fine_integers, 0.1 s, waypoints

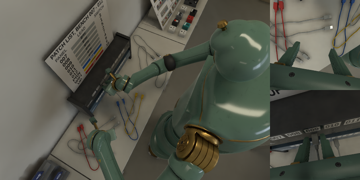R 552 88 176, 71 0 -70, 0 -100 0, 25. L 403 321 174, 19 -20 -96, -72 -69 0, 69. Base. Camera 202 357 998, 21 -35 -91, -88 -47 -2
55168,8753,17639,-28967,-47,-12146,2470,40281,32122,17394,27660,-11831,3855,6896,0,0,0

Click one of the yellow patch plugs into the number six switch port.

54991,8659,17839,-28998,-27,-12080,2470,39979,26299,16394,27221,-12029,4513,3392,25,8,1
